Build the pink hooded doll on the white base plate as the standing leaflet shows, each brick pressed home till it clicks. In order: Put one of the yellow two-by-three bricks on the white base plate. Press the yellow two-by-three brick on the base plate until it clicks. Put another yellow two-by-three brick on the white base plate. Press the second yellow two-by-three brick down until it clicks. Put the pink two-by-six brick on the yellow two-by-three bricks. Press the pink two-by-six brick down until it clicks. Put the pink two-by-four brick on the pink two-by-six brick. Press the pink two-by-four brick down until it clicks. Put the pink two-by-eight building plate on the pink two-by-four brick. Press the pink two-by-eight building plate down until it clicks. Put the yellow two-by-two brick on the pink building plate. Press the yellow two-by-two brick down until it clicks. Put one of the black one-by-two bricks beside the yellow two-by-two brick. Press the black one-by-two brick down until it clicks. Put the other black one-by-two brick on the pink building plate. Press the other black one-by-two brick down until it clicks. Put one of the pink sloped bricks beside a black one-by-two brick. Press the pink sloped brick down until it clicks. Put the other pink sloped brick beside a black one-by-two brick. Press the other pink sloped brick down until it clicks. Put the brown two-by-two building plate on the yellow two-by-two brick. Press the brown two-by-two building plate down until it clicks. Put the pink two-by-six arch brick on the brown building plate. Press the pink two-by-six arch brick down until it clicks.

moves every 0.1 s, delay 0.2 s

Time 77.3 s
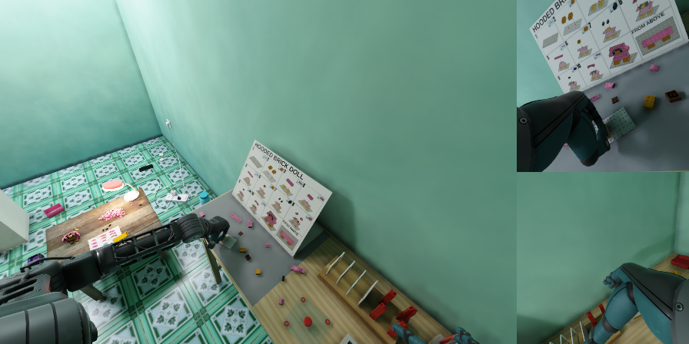C542 R580620274502565576600505493096t515488623i521606624m504606625r487607622e569637163 L464691368501600501448501415000t518461605i519446606m507455563r490457557e380621293 E551541

L503491498499504502500i499494501m500500505r500501506
L507495494498512504500t500503501r500501505
L512499489496519505500t499506500i499495500m500500502r500502503e499473528
L519499484496526505500t499512501i499489500m500500502
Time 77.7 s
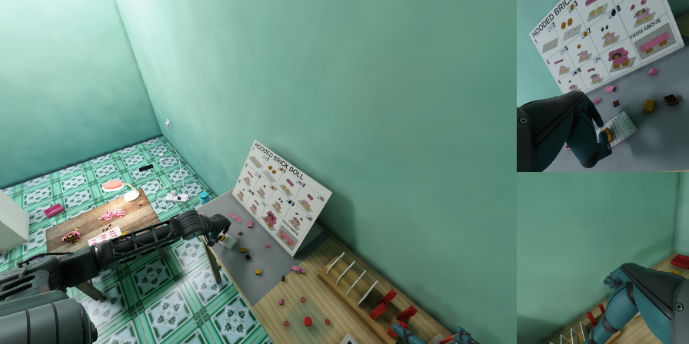C542 R580620274502565576600505493096t515488623i521606624m504606625r487607622e569637163 L466687366498600500440499420004t518466606i518439608m507456570r490459564e380617296 E551541

L527496481497531502500
L532493480498533498500m499501503
L533492481499531495500t500502499
L528496485501526494500m500500502
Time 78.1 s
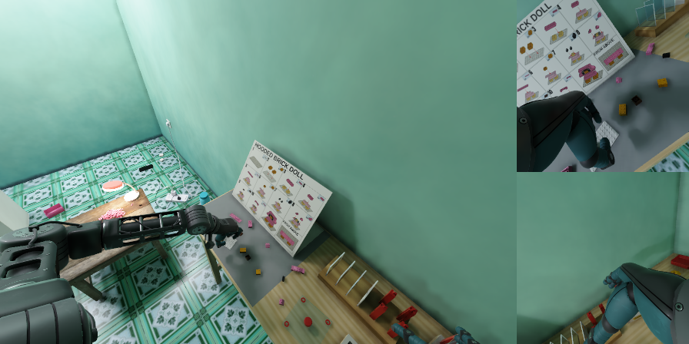C542 R580620274502565576600505493096t515488623i521606624m504606625r487607622e569637163 L476686358493600498412493453020t517478607i517429608m506456573r490460566e383603311 E551541

L522503489501519494500
L513510493500510496500
L506512497500504498500
L501509499500501500500
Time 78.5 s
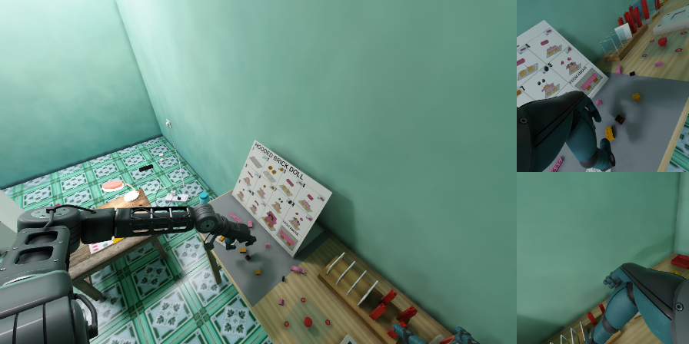C542 R580620274502565576600505493096t515488623i521606624m504606625r487607622e569637163 L486687353500600500402500480021t517478606i517428608m506456574r490460566e387603315 E551541

hold
hold
hold
L500502502
L500505504
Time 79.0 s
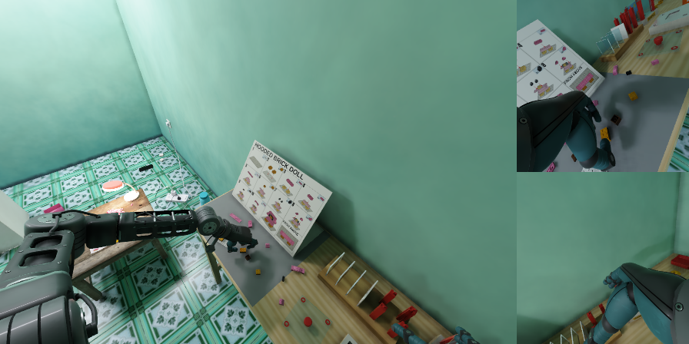C542 R580620274502565576600505493096t515488623i521606624m504606625r487607622e569637163 L486689353500600500402500480021t517478606i517428608m506456575r490460566e388605315 E551541

L501508504500501500500
L501510503
L500510501
L500509500
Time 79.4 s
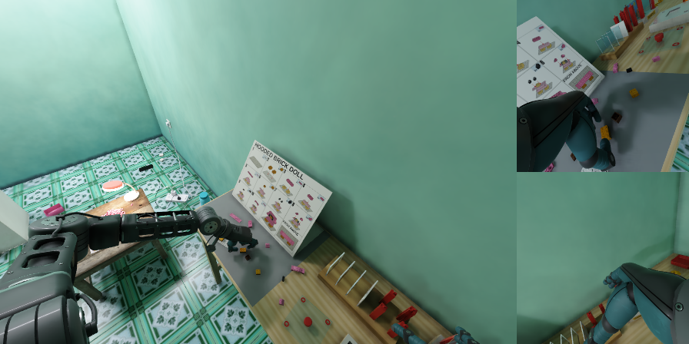C542 R580620274502565576600505493096t515488623i521606624m504606625r487607622e569637163 L486692355500600500402500481021t517478606i517428608m506456575r490460566e389608314 E551541

L500507500
L500505500
hold
hold
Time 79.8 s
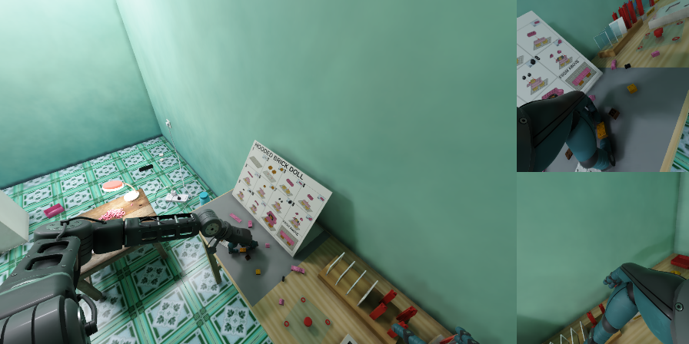C542 R580620274502565576600505493096t515488623i521606624m504606625r487607622e569637163 L486695355500600500402500481021t517478606i517429607m506456575r490460566e390610314 E551541

Li499499501
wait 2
L499500500
L499499500t500495500i500504501
hold
Li501505500
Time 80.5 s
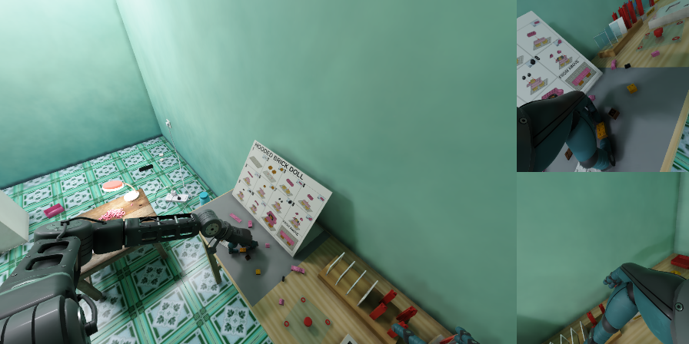C542 R580620274502565576600505493096t515488623i521606624m504606625r487607622e569637163 L486695355500600500402500481020t517477606i517429608m506456575r490460566e390610314 E551541

L500500500t500498500i501505500
Li501505500
Lt500499500i500505500
Lt501500500i500501500
